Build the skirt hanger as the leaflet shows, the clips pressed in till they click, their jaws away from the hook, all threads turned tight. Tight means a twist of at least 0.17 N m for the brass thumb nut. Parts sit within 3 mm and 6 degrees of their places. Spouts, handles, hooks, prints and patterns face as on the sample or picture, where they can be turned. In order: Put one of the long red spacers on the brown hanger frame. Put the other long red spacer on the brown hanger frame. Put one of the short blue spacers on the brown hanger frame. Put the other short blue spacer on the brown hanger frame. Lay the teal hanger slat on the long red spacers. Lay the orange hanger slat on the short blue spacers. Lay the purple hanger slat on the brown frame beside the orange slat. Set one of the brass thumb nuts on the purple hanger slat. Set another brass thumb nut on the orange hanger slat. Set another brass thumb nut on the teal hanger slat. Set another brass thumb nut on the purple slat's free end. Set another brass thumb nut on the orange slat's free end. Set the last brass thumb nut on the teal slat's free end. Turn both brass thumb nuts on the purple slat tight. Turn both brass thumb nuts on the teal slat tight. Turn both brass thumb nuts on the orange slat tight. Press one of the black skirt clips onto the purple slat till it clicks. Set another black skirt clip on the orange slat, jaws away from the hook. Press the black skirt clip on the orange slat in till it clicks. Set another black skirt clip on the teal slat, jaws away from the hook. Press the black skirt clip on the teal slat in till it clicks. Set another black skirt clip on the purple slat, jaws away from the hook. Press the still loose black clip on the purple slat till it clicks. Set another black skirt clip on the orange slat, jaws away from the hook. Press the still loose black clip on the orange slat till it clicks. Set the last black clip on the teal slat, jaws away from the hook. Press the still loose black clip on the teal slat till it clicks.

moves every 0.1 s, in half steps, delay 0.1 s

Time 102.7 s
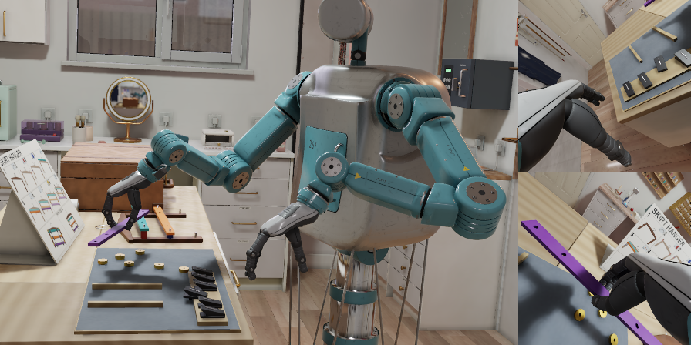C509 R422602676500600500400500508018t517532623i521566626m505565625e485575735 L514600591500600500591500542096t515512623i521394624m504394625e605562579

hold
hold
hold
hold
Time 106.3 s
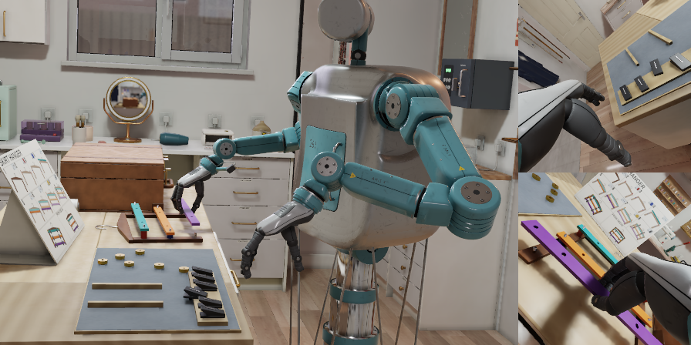C509 R451615792495600497406494467018t517532623i521566626m505565625e545554815 L512600593500600500592500540096t515512623i521394624m504394625e604562580

R500504504
R499512509
R501520515499500503500
R502526516
R502524516
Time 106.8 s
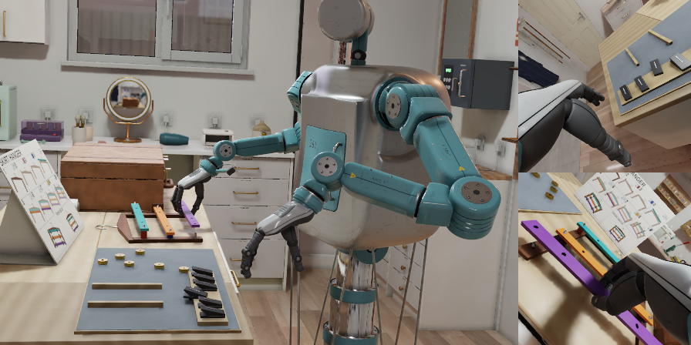C509 R451617793495600497406494467018t517532623i521566626m505565625e545555815 L512600593500600500592500540096t515512623i521394624m504394625e604562580

R500516511
hold
R501502502
hold
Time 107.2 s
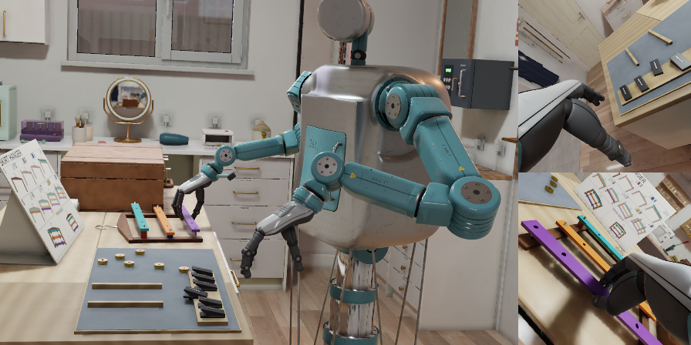C509 R451621796494600497406493467018t517532623i521566626m505565625e545555814 L512600593500600500592500540096t515512623i521394624m504394625e604562580

hold
R500502500500498500500
R502504499
R502506499
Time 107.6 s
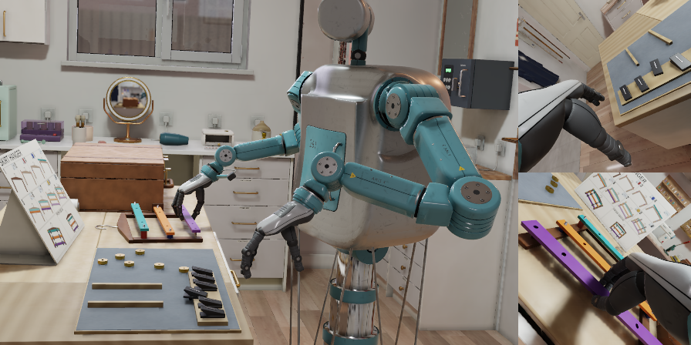C509 R451622796494600497406493466018t517532623i521566626m505565625e544555814 L512600593500600500592500540096t515512623i521394624m504394625e604562580

R500508500
R500506500
R500506500
hold
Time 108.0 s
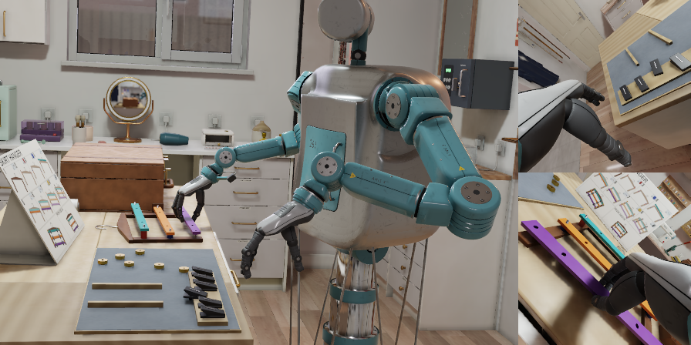C509 R451623796494600497406493466018t517532623i521566626m505565625e544556814 L512600593500600500592500540096t515512623i521394624m504394625e604562580

hold
hold
R500504500
R500510500
R500514500
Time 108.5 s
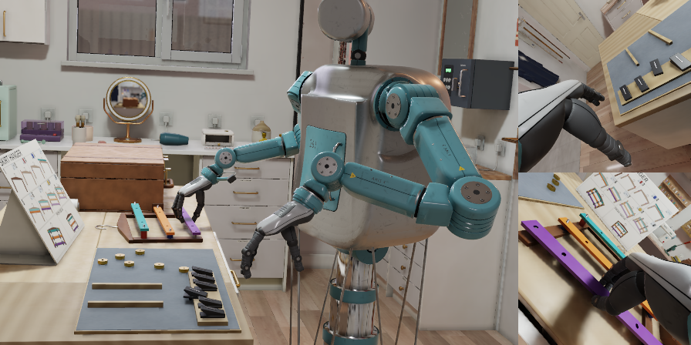C509 R451624796494600497406493466018t517532623i521566626m505565625e544556814 L512600593500600500592500540096t515512623i521394624m504394625e604562580

R500514500
hold
hold
R500500500
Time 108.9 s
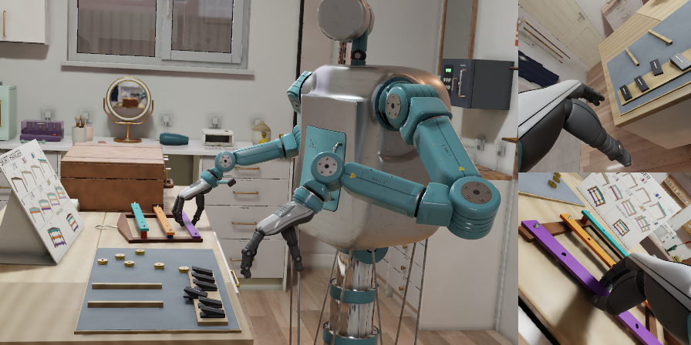C509 R451626796494600497406493466018t517532623i521566626m505565625e544557813 L512600593500600500592500540096t515512623i521394624m504394625e604562580

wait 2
R500502500t498500500i500496499m499499500
Rt500499500i500499500m500499500
Ri500501500m500501500
R501498502t501500500i500502500m500502500
R500490500t500499500i500503500m500503500
R500480500t500498500i499503500m500503500
R500460500t499494500i501505500m501505500
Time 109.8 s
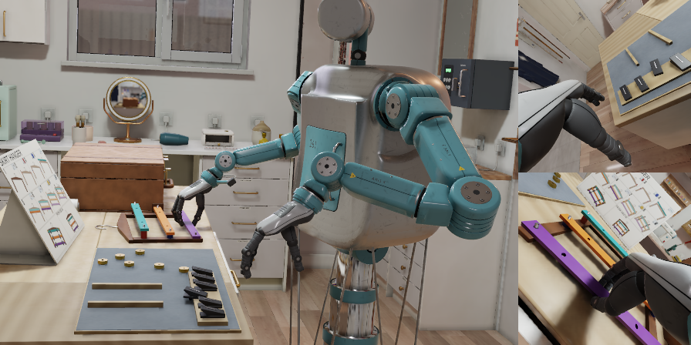C509 R451626796494600497406493466023t517529624i521568626m505567625e544557814 L512600593500600500592500540096t515512623i521394624m504394625e604562580

R499440498t498494501i502503500
R501428491
R502428482500498500500t499497501i502500500e510500498
R501442463499496498500t499498500e506512493
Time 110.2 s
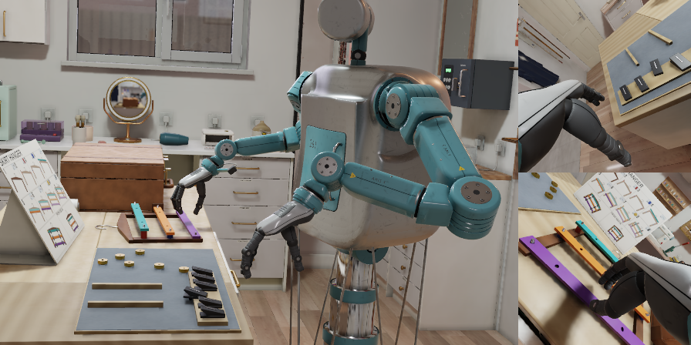C509 R452615795494600497406493466033t516523625i522572626m506572626e546553815 L512600593500600500592500540096t515512623i521394624m504394625e604562580

R502462444499496498500e496510495
R503480418500494500500
R505494400502492499500
R508500390501490497500
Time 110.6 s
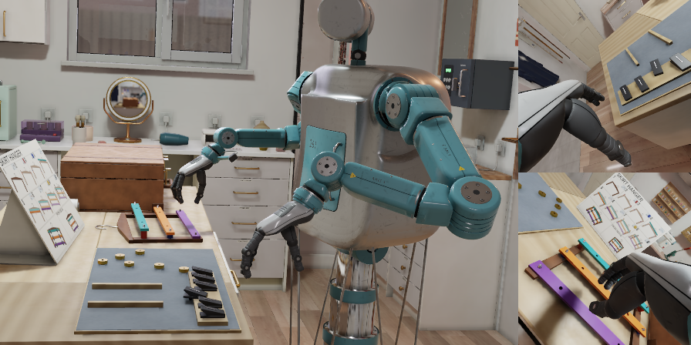C509 R452606784495600497407494463035t515522625i524572626m506572626e546555814 L512600593500600500592500540096t515512623i521394624m504394625e604562580

R507500388499490498500
R507500386499492498500
R507500386502492499500
R507500386502490499500
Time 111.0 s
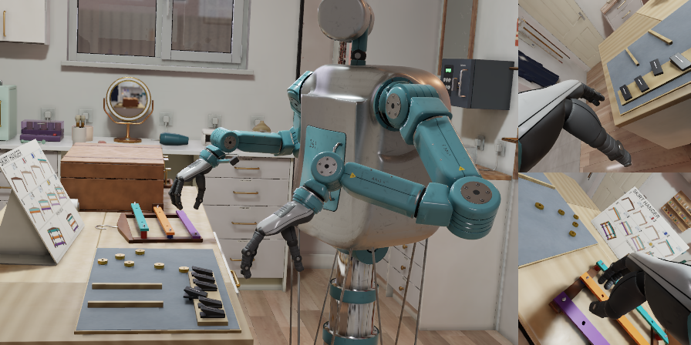C509 R454606761496600497410495457036t515521625i524572626m506572626e538560812 L512600593500600500592500540096t515512623i521394624m504394625e604562580

R507500386499490498500
R509498388499492498500
R509500388499492498500
R508500386499490498500
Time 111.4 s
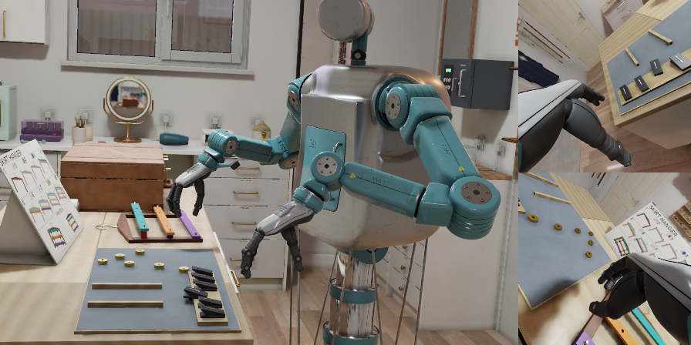C509 R455606738497600498412497452036t515521625i524572626m506572626e525569805 L512600593500600500592500540096t515512623i521394624m504394625e604562580

R507500386500490500500
R507500386500490500500
R508500386501490497500
R508500386501490497500
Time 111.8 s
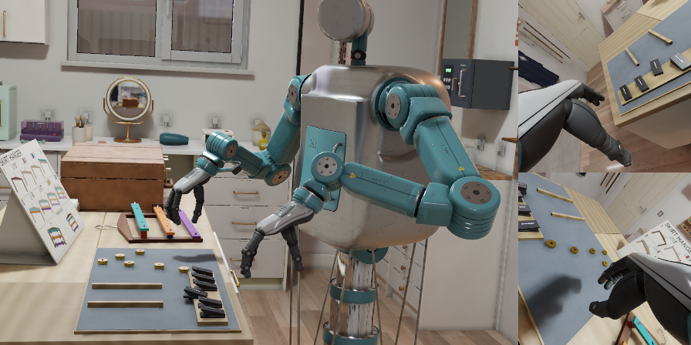C509 R457606717498600499415497447036t515521625i524572626m506572626e513580788 L512600593500600500592500540096t515512623i521394624m504394625e604562580

R507500388499492498500
R508500390500492500500
R507500395500492500500
R507506410500492500500
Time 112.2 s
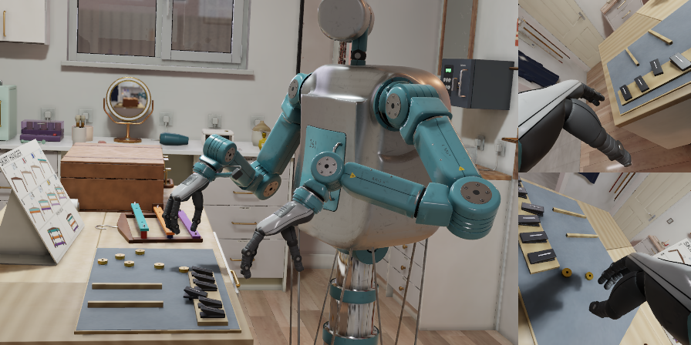C509 R458606693499600500419499442036t515521625i524572626m506572626e506586767 L512600593500600500592500540096t515512623i521394624m504394625e604562580

R504516430499494498500
R503532456499496498500
R504542475
R503540490
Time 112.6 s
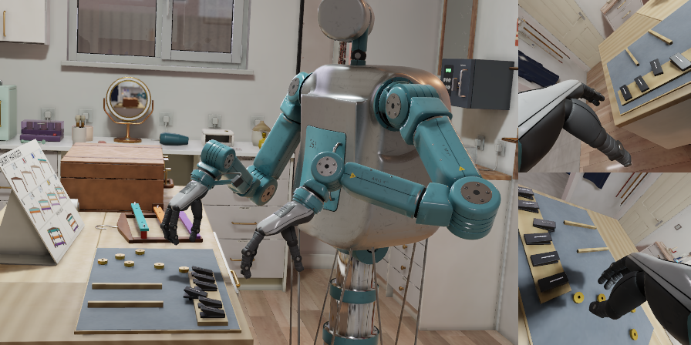C509 R459608676500600500422500438036t515521625i524572626m506572626e504587754 L512600593500600500592500540096t515512623i521394624m504394625e604562580

R501528497
R500514500
hold
hold
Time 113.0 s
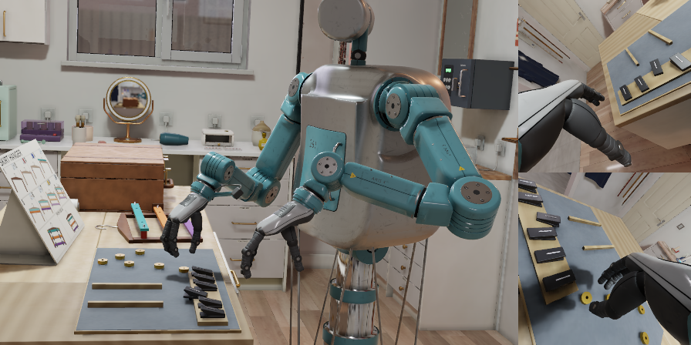C509 R460615674500600500422500438036t515521625i524572626m506572626e506588754 L512600593500600500592500540096t515512623i521394624m504394625e604562580

R500508500
R501516497
R505526496
R504534494
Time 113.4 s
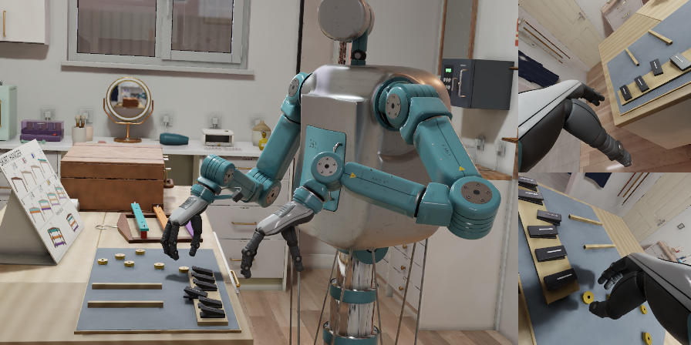C509 R460617674500600500422500438036t515521625i524572626m506572626e506588754 L512600593500600500592500540096t515512623i521394624m504394625e604562580

R503534497
R502530499
R502524499
R500518500
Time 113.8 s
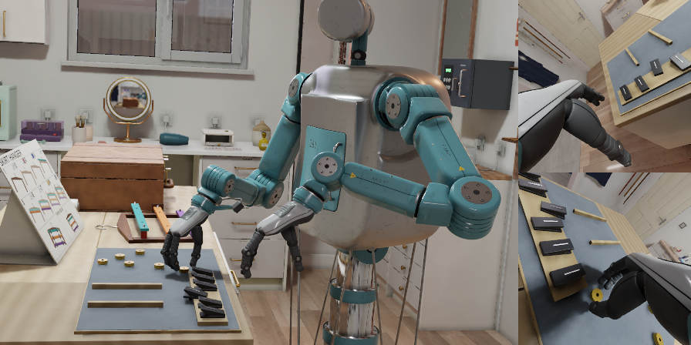C509 R461623673500600500422500438036t515521625i524572626m506572626e508589754 L512600593500600500592500540096t515512623i521394624m504394625e604562580

R500510500
hold
hold
Rt500507500i500493500m501494500
Rt500512500i500487500m501488500
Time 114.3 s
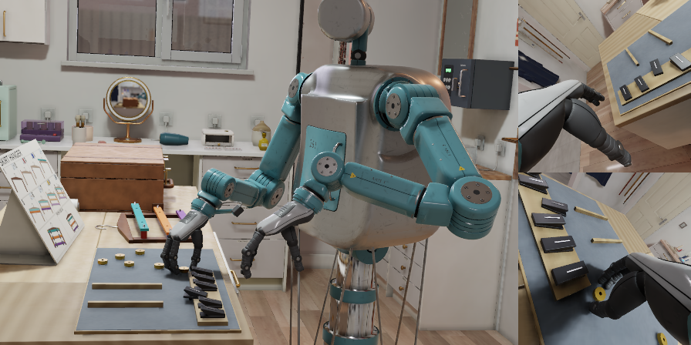C509 R461626673500600500422500438035t515522625i524572626m506572626e509589754 L512600593500600500592500540096t515512623i521394624m504394625e604562580

Rt500503499i500497499m500499499
Rt501508498i500495498m500496498
Rt501513497i499494498m499494498
Rt501514496i499492498m500492498
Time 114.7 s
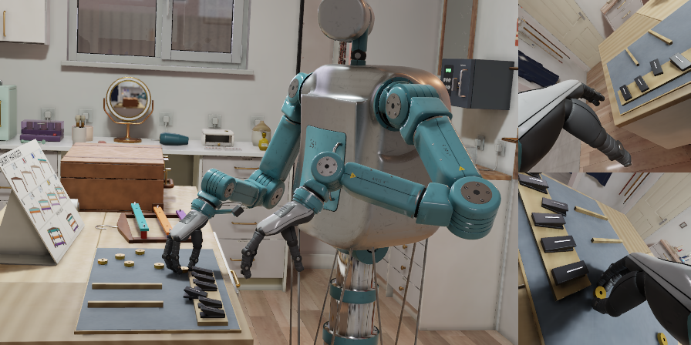C509 R461626673500600500422500438020t515530624i524565625m507565624e509589754 L512600593500600500592500540096t515512623i521394624m504394625e604562580

R500496500t501512497
R500488500
R500474500
R500460500
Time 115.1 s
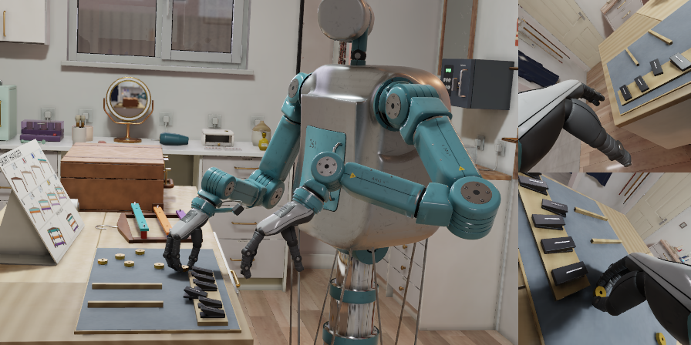C509 R461625673500600500422500438017t515531624i524563625m507563625e509589754 L512600593500600500592500540096t515512623i521394624m504394625e604562580

R499456498
R499464498
R500480500
hold
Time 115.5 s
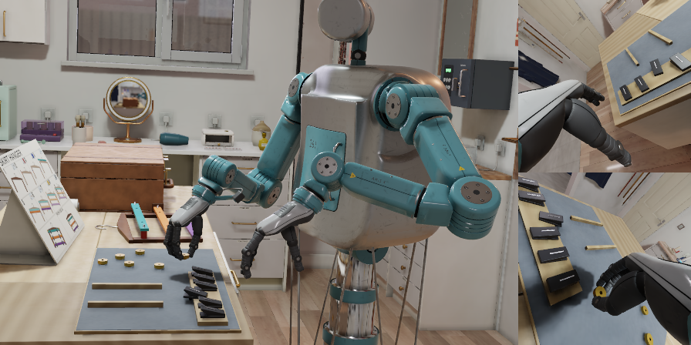C509 R461617673500600500422500438017t515531624i524563625m507563625e507589753 L512600593500600500592500540096t515512623i521394624m504394625e604562580

R500498500
hold
hold
R500492500
R498480501
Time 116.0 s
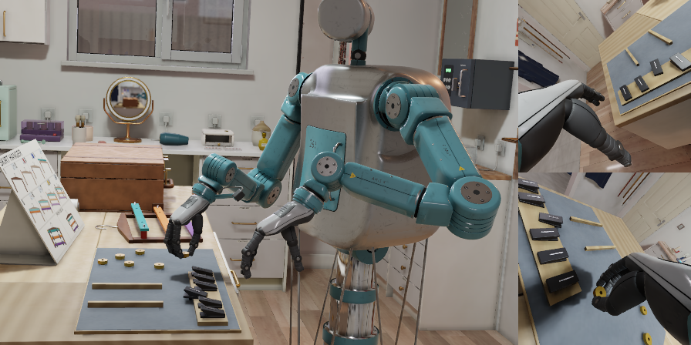C509 R461616673500600500422500438017t515531624i524563625m507563625e507589753 L512600593500600500592500540096t515512623i521394624m504394625e604562580

R498464505
R499454513
R501460532500502500500
R501472553
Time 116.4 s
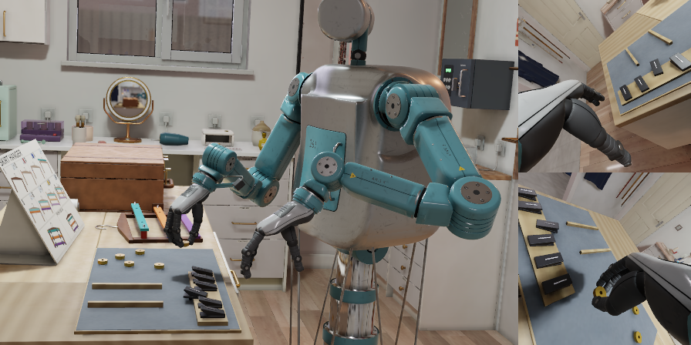C509 R461608675500600500422500438017t515531624i524563625m507563625e505588753 L512600593500600500592500540096t515512623i521394624m504394625e604562580

R501486577502504499500
R499494594502506499500
R501500604500506500500
R500500609500506500500
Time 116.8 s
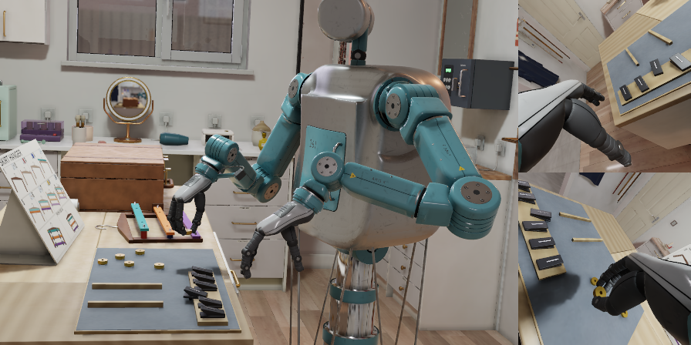C509 R460606692500600500420500440017t515531624i524563625m507563625e506587765 L512600593500600500592500540096t515512623i521394624m504394625e604562580

R501500611500508500500
R499500611500508500500
R499500611502506499500
R499500611502506499500
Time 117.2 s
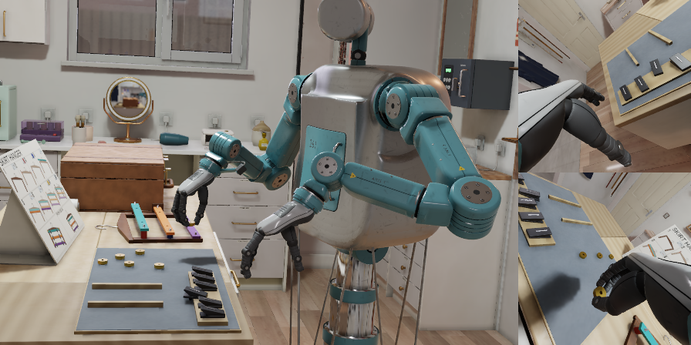C509 R461606715500600499417500444017t515531624i524563625m507563625e514581786 L512600593500600500592500540096t515512623i521394624m504394625e604562580

R501500611500506500500
R501500611500508500500
R500500609502508499500
R499502605502506499500
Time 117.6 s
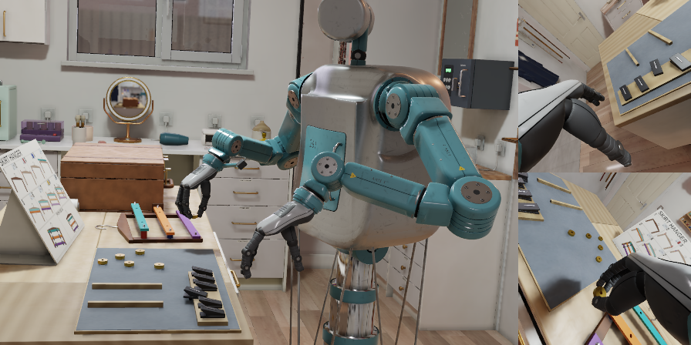C509 R461605738500600499414500448017t515531624i524563625m507563625e525568805 L512600593500600500592500540096t515512623i521394624m504394625e604562580

R500506590502506499500
R500512573
R499526548
R500538528501502502500
